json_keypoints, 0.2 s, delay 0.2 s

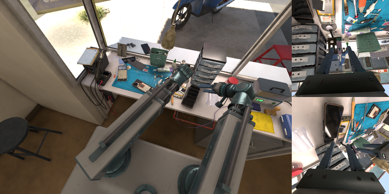R 565 -172 143, 48 51 -72, 0 82 58, 40. L 665 -18 154, 74 4 -67, -4 100 1, 44. Camera 27 21 761, 51 16 -84, 31 -95 0
{"right": {"points": [508.4, -233.4, 228.6, 565.5, -196.9, 125.1, 565.4, -147.8, 159.9]}, "left": {"points": [575.8, -22.4, 234.3, 663.5, 14.1, 154.2, 666.2, -49.9, 153.7]}}

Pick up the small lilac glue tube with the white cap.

{"right": {"points": [508.6, -233.2, 228.8, 550.6, -188.1, 121.6, 580.5, -156.7, 163.4]}, "left": {"points": [598.0, -23.8, 230.7, 682.8, 9.6, 146.8, 684.4, -51.4, 146.5]}}
